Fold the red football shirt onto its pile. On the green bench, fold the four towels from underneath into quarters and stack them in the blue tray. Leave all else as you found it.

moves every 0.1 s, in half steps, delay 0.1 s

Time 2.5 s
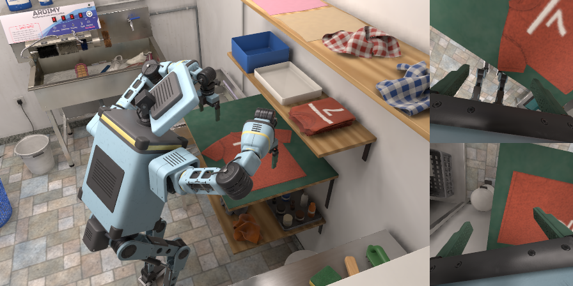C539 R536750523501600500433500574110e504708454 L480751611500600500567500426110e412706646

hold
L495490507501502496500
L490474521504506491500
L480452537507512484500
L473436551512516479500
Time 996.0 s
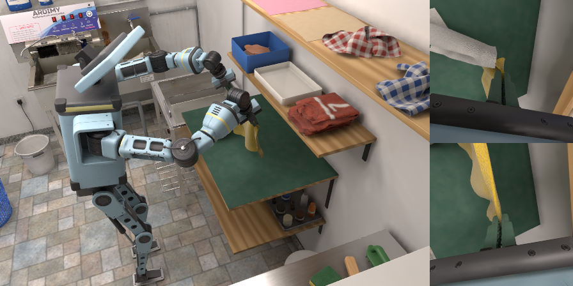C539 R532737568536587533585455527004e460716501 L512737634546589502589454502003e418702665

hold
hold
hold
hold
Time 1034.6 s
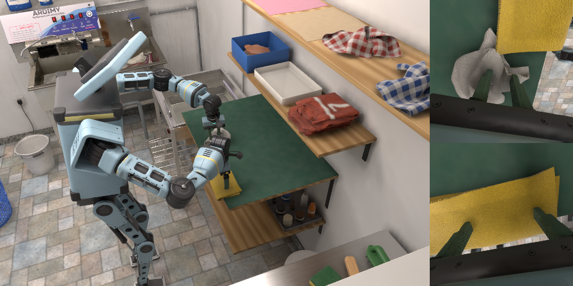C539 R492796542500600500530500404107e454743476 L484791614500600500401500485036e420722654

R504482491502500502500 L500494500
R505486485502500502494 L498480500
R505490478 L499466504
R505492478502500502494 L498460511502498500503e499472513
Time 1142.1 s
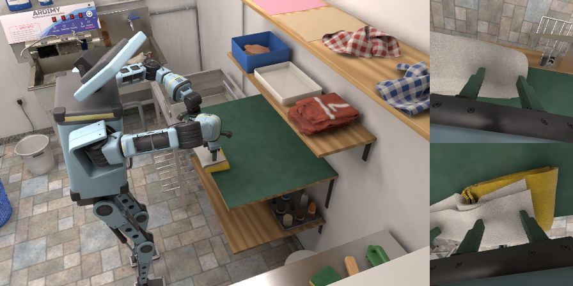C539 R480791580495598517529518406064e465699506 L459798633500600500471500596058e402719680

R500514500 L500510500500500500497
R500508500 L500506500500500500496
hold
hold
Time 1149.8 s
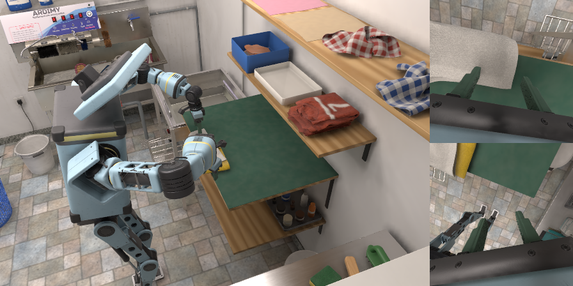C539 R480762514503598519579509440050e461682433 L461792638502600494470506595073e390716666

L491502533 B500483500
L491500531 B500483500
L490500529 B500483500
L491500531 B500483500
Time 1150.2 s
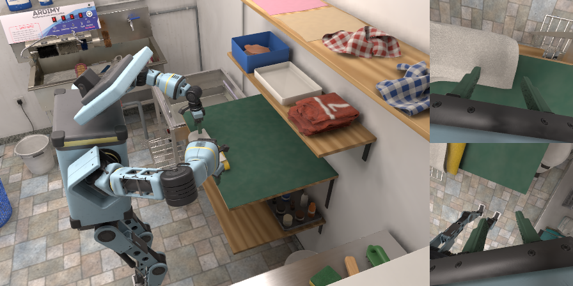C539 R482762507503598519579509440050e464682426 L461792638502600494470506595073e389716660

L491500531 B500484501
L492500528 B500485501
L492500528 B500485500
L492500528 B499485500
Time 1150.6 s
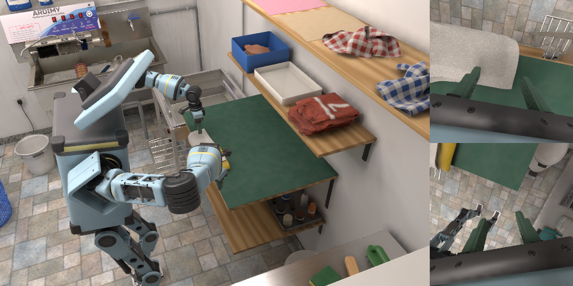C539 R484762500503598519580509440050e466682420 L461793638502600494470506595073e387716655

L492500526 B499486500
L491500525 B500487500
L493500524e493492504 B500488500
L495502522 B500488500
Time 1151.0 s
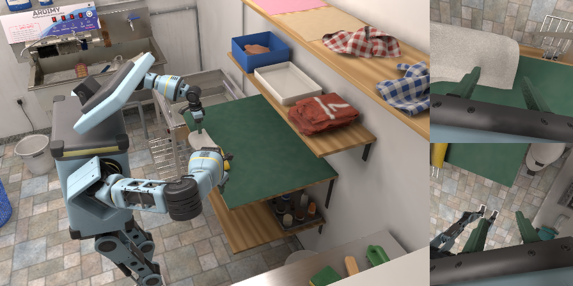C539 R486762494503598519580509440050e468682414 L461792638502600494470506595073e387716650

L494500520 B500489500
L494498518 B500490500
L494500518 B500491500
L494502518 B500491500
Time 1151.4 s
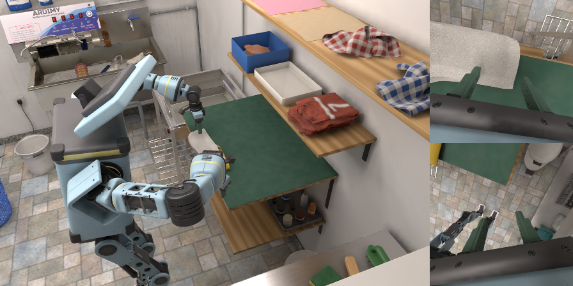C539 R487762490503598519580509440050e469682409 L461792637502600494470506595073e387715646

L495502515 B500492501
L498500511 B500494501
L498500509 B500495500
L496500509 B500496500
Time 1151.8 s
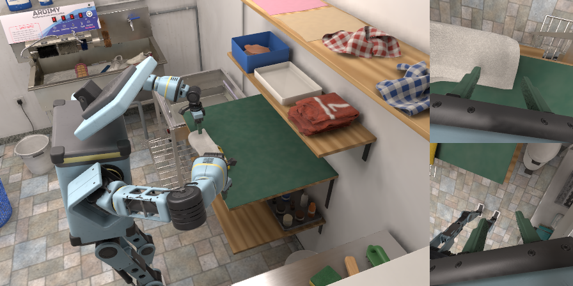C539 R488762487503598519580510440050e470682406 L461792637502600494470506595073e386715643

L497500507 B500497500
B500497500
L500500502
hold
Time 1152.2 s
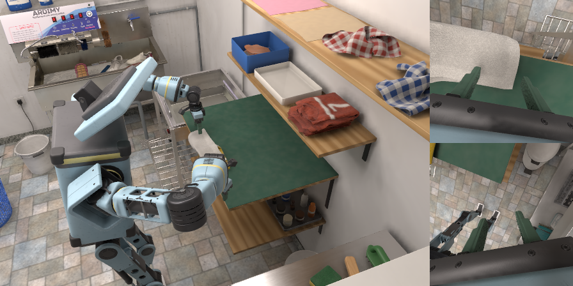C539 R489762486503598519580509440050e471682405 L461793637502600494470506595073e386715642

hold
hold
L500504500
L500510500
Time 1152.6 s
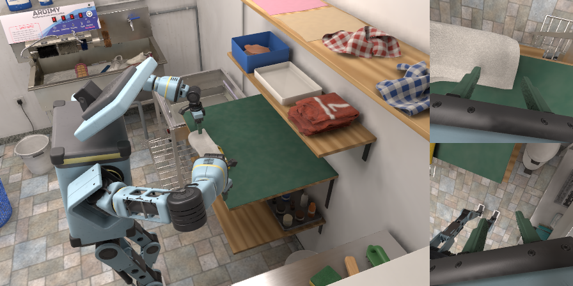C539 R489762486503598519580509440050e471682405 L461793638502600494470506595073e386715642

L500518502
L501522504500502500500
L500522502
L500522502
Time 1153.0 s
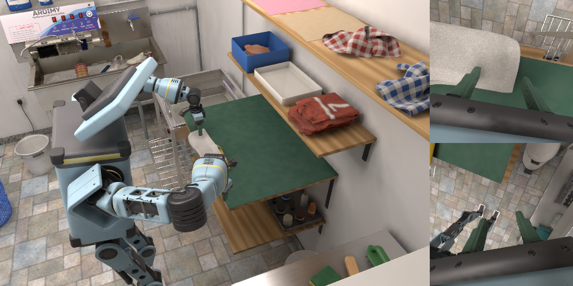C539 R489762486503598519580509440050e471682405 L461796638502600494471506595073e387717641

L500518502
L500512502
L500506500
L500504500
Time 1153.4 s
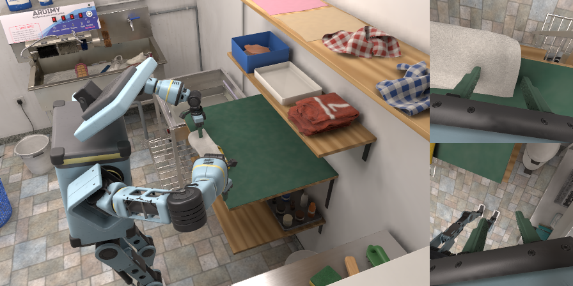C539 R489762486503598519580509440050e471682405 L461800638502600494471506596073e388718641

hold
hold
L500504498500500500493
L501504496500500500487
L501502494500500500500
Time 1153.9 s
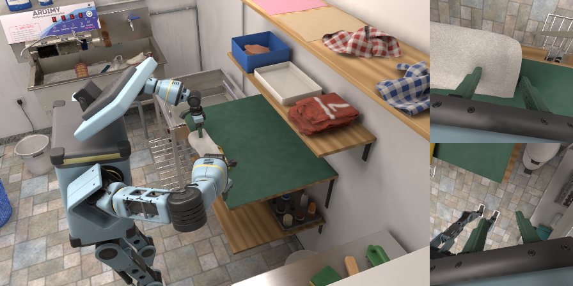C539 R489762486503598519580509440050e471682405 L461800637502600493471507596062e388718641

L501502496500500500493
L503504493498500500500
L501504496498500500494
L503502493
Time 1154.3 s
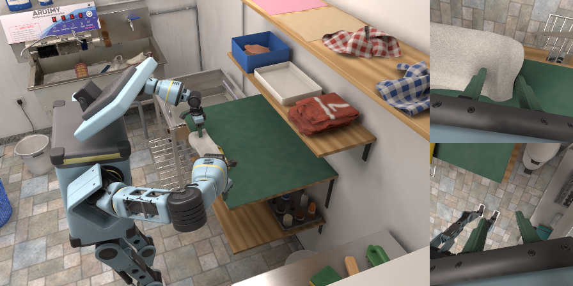C539 R489762486503598519580509440050e471682405 L462800636502600492471508595048e388719641

L501502494500500500494
L502502491498500498500
L503504493498500498494
L502504491498500500500
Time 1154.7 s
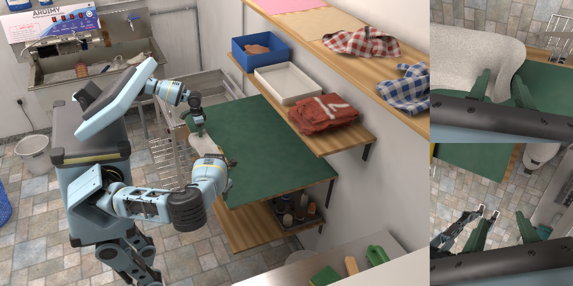C539 R489762486503598519580509440050e471682405 L462800635503600491472510595036e388719641

L501502494498500500494
L502502491496500499500
L501504494496498499494
L503504493496500499500
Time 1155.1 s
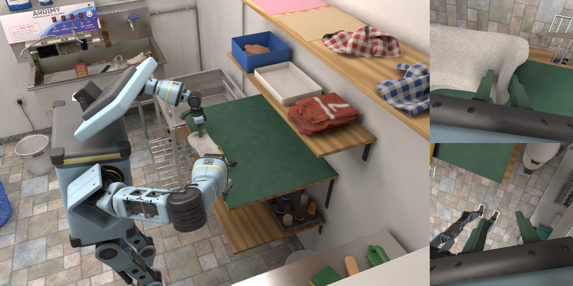C539 R489762486503598519580509440050e471682405 L463799633504599488472512595024e388719641

L501502494494500499494
L502502491493500497500
L503504493493500497491
L502504491496500499491
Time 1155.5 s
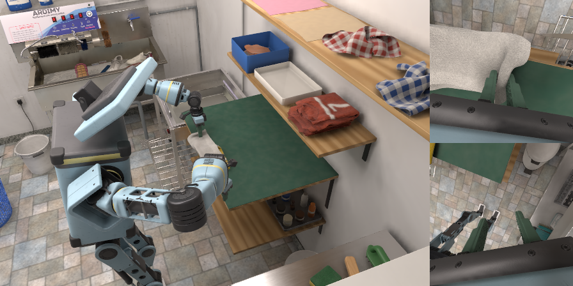C539 R489762486503598519580509440050e471682405 L463799632505599484472516595013e388719641

L502506491498500500494
L502506491498500500494
L501506494498500500495
L501506496500500500495
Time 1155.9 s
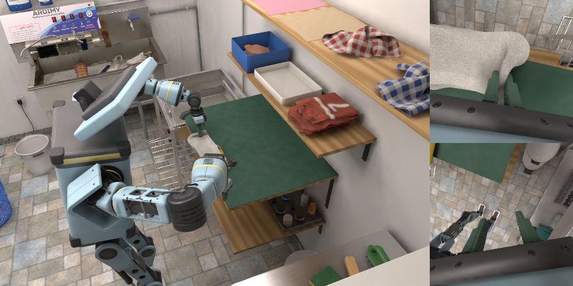C539 R489762486503598519580509440050e471682405 L463799631505598483472518594010e388720641

L501506496500500500495
hold
hold
L502496491502500502500
L503486487504500501500
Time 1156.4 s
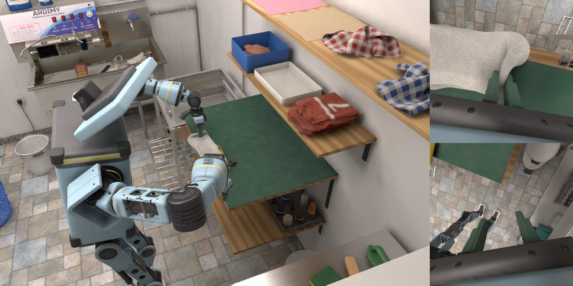C539 R489762486503598519580509440050e471682405 L463799631505598483471518594010e388720641

L506478482504502501500
L506472482504500501500
L508468480505500503500e510480500
L509464475507500503500e514478497
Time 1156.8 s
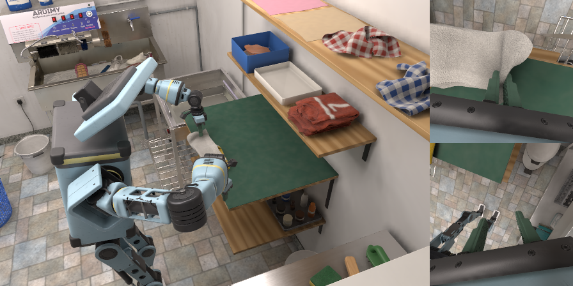C539 R489762486503598519580509440050e471682405 L464795628505599486471514595009e388718641

L511464469507500503500e516482496
L512462464507500503500
L513468458507500503500
L519464455509500502500
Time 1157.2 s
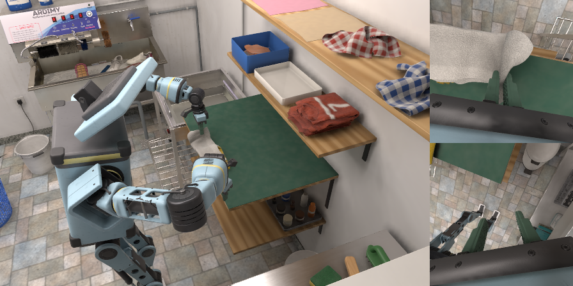C539 R489762486503598519580509440050e471682405 L466787622502600491471509595009e392714640

L518470451511500504500
L516476453511500504500
L512484471507500503500
hold
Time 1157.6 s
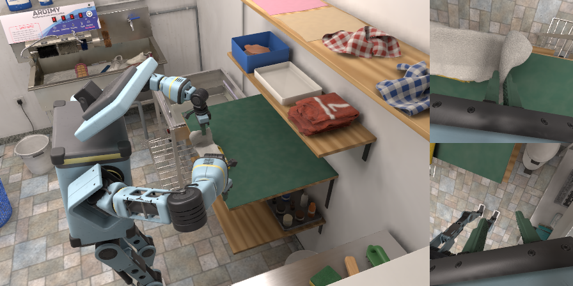C539 R489762486503598519580509440050e471682405 L470780612501600498471502596009e398711638

L500502500
hold
hold
hold
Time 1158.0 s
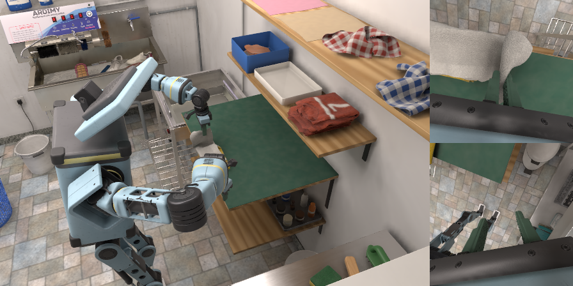C539 R489762486503598519580509440050e471682405 L471780610500600499471501596009e399711637

L507494478507500503500
L516488453511500504500
L522488444513502503500e551484470
L521494446513500503500
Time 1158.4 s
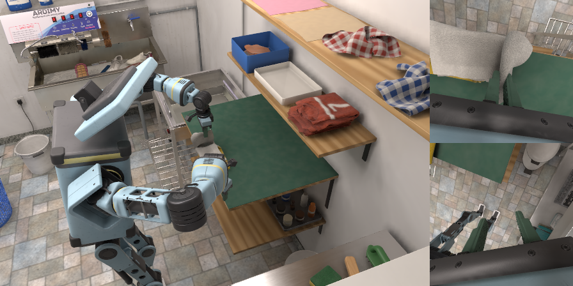C539 R489762486503598519580509440050e471682405 L473778604499600504471496596009e404710635

L518500451515500505500
L514508454513500505500
L515510458513500503500
L514514464513500503500
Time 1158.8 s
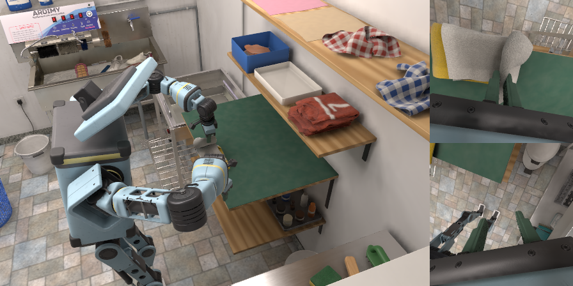C539 R489762486503598519580509440050e471682405 L477779593496599514471486595009e414709627

L511518469513500505500
L510520473513500503500
L509520477513500503500
L506520482511500504500
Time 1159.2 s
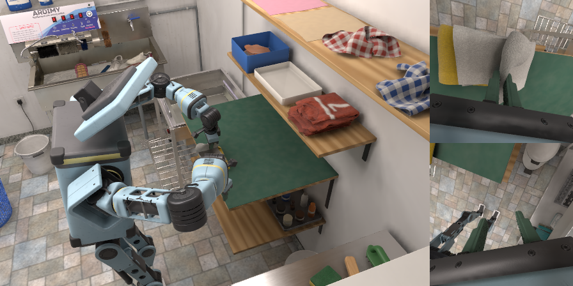C539 R489762486503598519580509440050e471682405 L479783587493597523472476593009e423710620

L505520487509500502500
L504518491507500503500
L501510494504502501500
L500504498
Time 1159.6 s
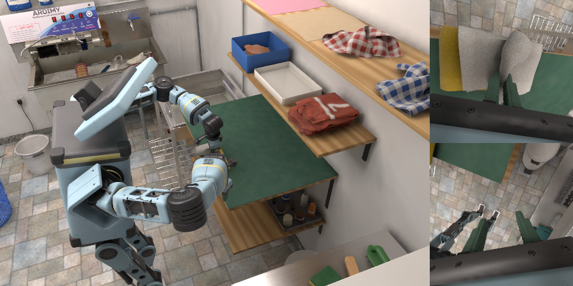C539 R489762486503598519580509440050e471682405 L480786584491595529473470591009e427712614

hold
hold
L502502498
L505506495
L506508492
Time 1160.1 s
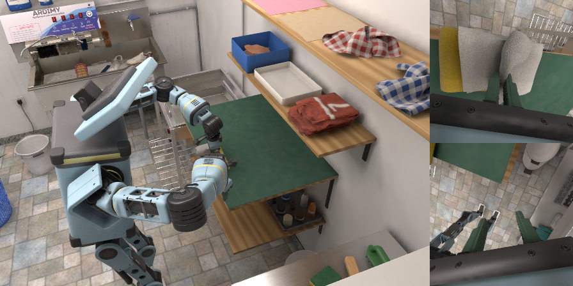C539 R489762486503598519580509440050e471682405 L480787584492595529473469591009e427713614

L505508493500500500510
L504504491494500499500
L504502489485500497515
L504502489478500493500e482500520
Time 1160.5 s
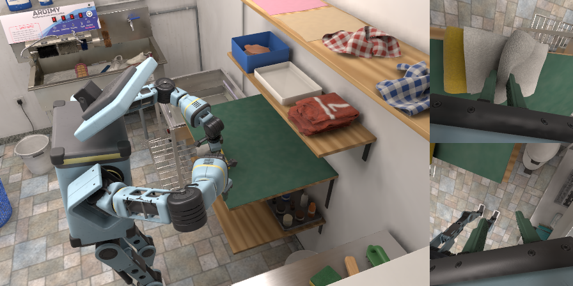C539 R489762486503598519580509440050e471682405 L482788582492596528473471592019e428714613

L503504487475500491513
L505504485474498492500
L502508483474500494511
L503504487474500494500
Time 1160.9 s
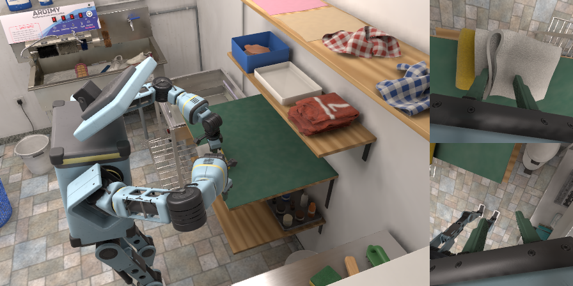C539 R489762486503598519580509440050e471682405 L482789579497599510471489595045e424715617

L504502489478500493500
L503504493487500495500
L501506496
L504504489
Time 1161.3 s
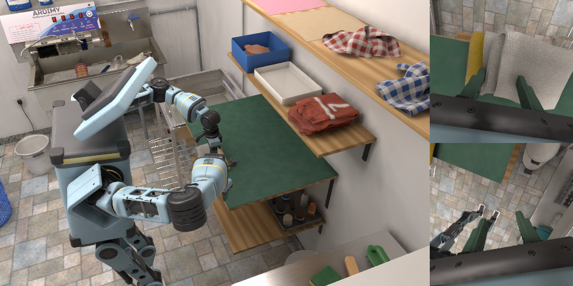C539 R489762486503598519580509440050e471682405 L483790577502600495471505596056e420718621

L506502482
L506500480
L506500480
L507500478
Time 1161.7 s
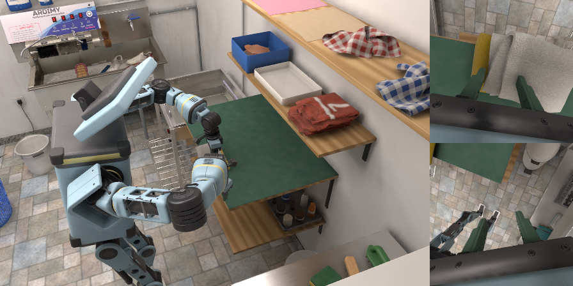C539 R489762486503598519580509440050e471682405 L484790574502600495471505596056e422718620

L507500478
L506500480
L506498480
L503488487
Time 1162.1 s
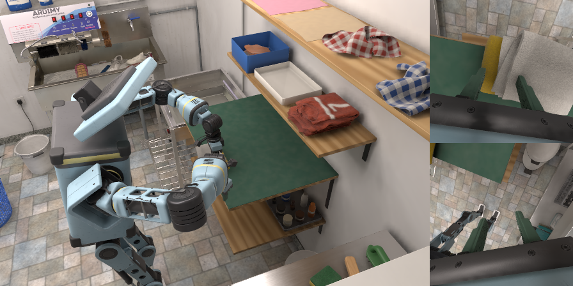C539 R489762486503598519580509440050e471682405 L485790569502600495471505596056e424719617

L501476496
L500462500e501474506
L500456502
L500470502
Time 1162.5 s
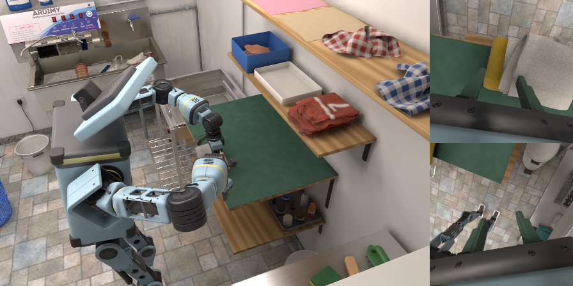C539 R489762486503598519580509440050e471682405 L486786568502600495471505596056e425716616

L500488500
hold
hold
L495494503502494498500
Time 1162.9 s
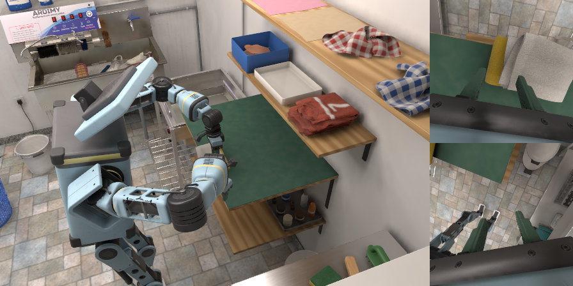C539 R489762486503598519580509440050e471682405 L486782568502600495471505596056e425714617

L489486507503486495497
L482478510503480493500
L476472512505474493500
L476470514506470490500
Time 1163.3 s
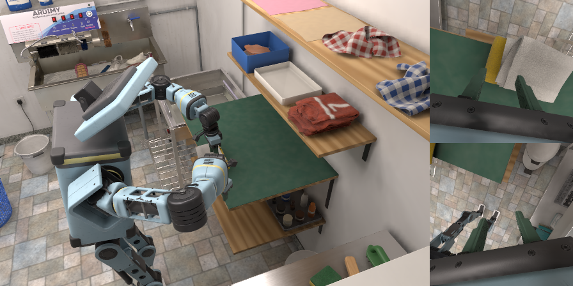C539 R489762486503598519580509440050e471682405 L484779569505600497463505593053e423712620

L476472514506470490497
L474476514504470489500
L476480514501472487500
L476486514499472486500
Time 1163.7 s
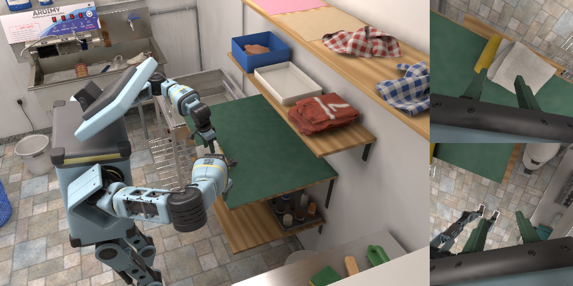C539 R489762486503598519580509440050e471682405 L478773572513599503443505582050e417709625

L476492512496474484500
L476494512496474484500e466496524
L476496512496474484500e468496522
L478496513496474482500
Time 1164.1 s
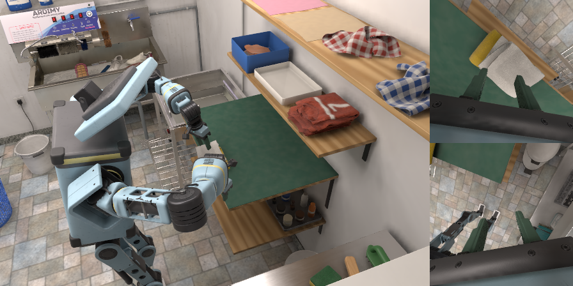C539 R489762486503598519580509440050e471682405 L473771575524597505429514569050e411708630

L476500514494474483500
L476498514495474485500
L476496514496472484500
L476498514496472482500
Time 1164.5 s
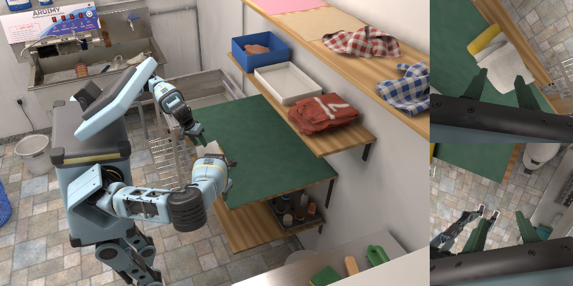C539 R489762486503598519580509440050e471682405 L468770577535594507419526553050e403709635

L478500513496474482500
L480502511492478483500
L481504508486482485500
L484508504480488484500
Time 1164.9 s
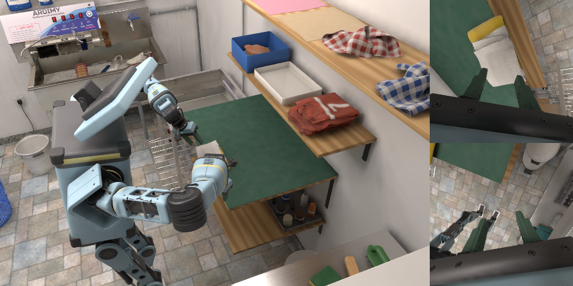C539 R489762486503598519580509440050e471682405 L463770580545589511415538536050e397712638

L486512501476490485500
L487514499474492483500
L488512501474492483500
L488514501474492483500
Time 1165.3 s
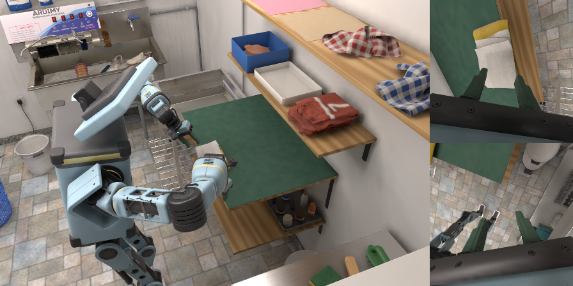C539 R489762486503598519580509440050e471682405 L460772581555584501418553521050e385716642

L490514500474492483500
L489512498472492484500
L490512500474492483500
L488512501474492483500
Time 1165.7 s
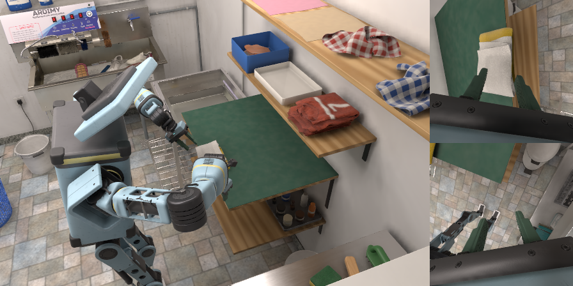C539 R489762486503598519580509440050e471682405 L458775581565575489425566503050e372719644

L487514499474492483500
L485516497476492483500
L484522493482492482500
L481530490495494479500
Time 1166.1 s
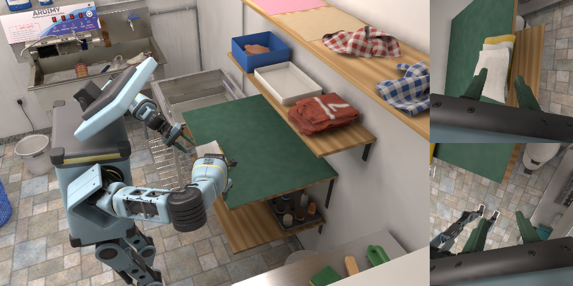C539 R489762486503598519580509440050e471682405 L455778580575563480434573486050e362722644

L480536486506496474500
L480538482510494471500
L477540481512494471500
L480534482511494475500
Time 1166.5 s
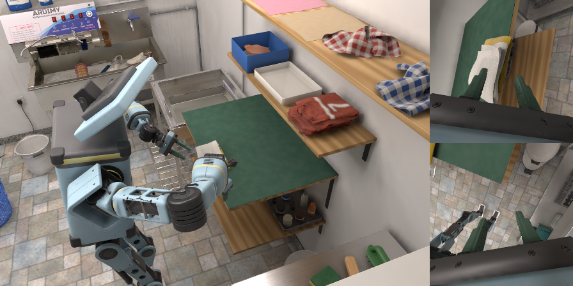C539 R489762486503598519580509440050e471682405 L450786578585549483448584484050e359730643

L485524487508496482500
L492512494
L497504497501500496500
hold
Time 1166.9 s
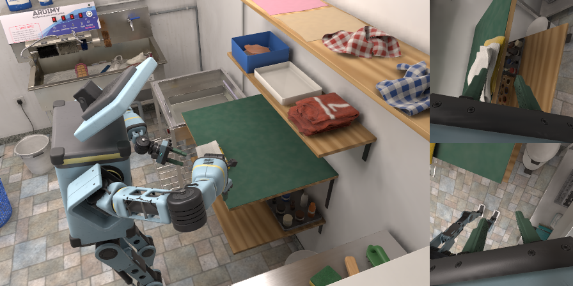C539 R489762486503598519580509440050e471682405 L446792575592538488460591488050e358738640

hold
L508504500502498498509
L518508498505496495527
L528512498506496490500
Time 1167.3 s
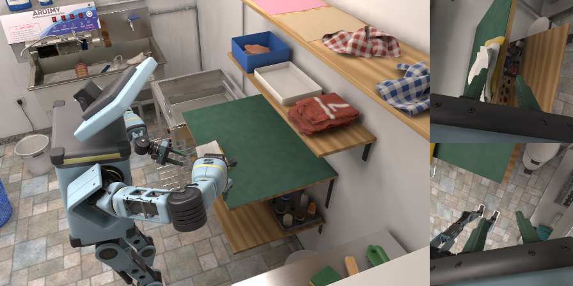C539 R489762486503598519580509440050e471682405 L447792574592537489462592488052e359739639

L534512496505496487519
L536512498504496489500
L537508500504496491504
L533504503503496493500
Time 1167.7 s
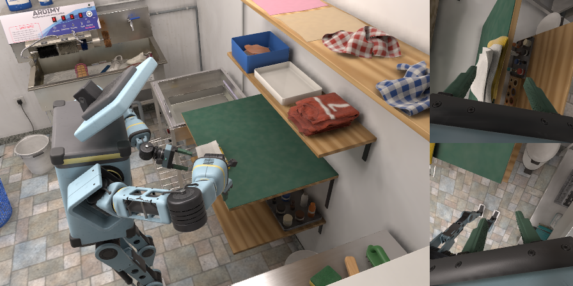C539 R489762486503598519580509440050e471682405 L454795574595530493470595491086e363746636

L523504503501498496500
L513502501
hold
hold
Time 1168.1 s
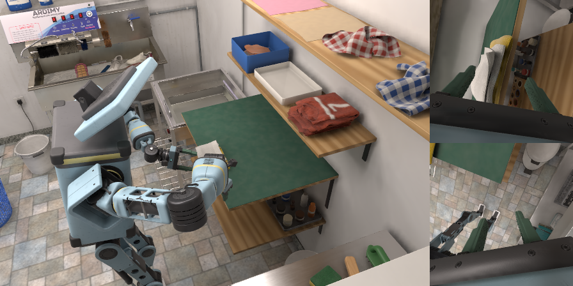C539 R489762486503598519580509440050e471682405 L459795574596526495473596492090e366749635

hold
L505500503502500500500
L514498507
L523496513502498498500
L528496516
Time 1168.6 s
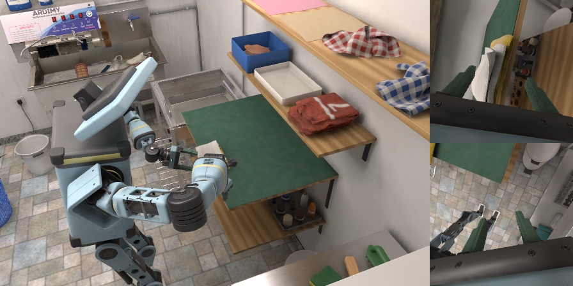C539 R489762486503598519580509440050e471682405 L461795575596526495474596492090e367749635

L531496518502498498500
L531496518501498496500
L526498515
L519498510
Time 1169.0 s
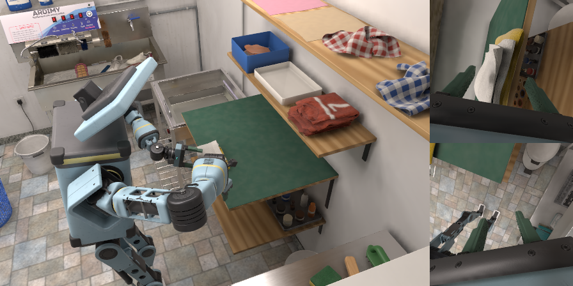C539 R489762486503598519580509440050e471682405 L467794578597524497476597493090e369749634

hold
L502498502
hold
hold
